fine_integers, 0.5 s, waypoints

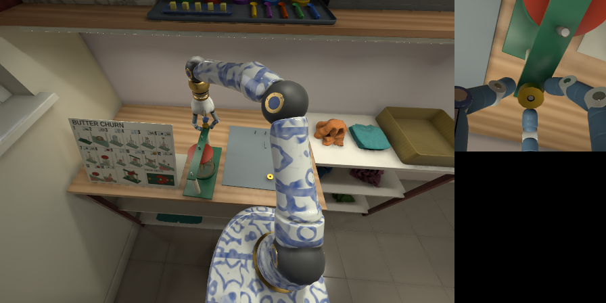R 537 290 193, 0 0 -100, 22 98 0, 36, tips 0 -26 146, 22 13 146, -23 13 146. Base. Camera 13 156 737, 58 4 -81, 7 -100 0
53738,28986,19304,3499,31204,-11,3609,0,-2623,14614,2234,1308,14627,-2270,1271,14630,0,0,0

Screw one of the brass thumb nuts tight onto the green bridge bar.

53752,28951,19364,-12859,28654,28,3628,0,-2631,14612,2240,1321,14622,-2284,1269,14625,-3,5,0
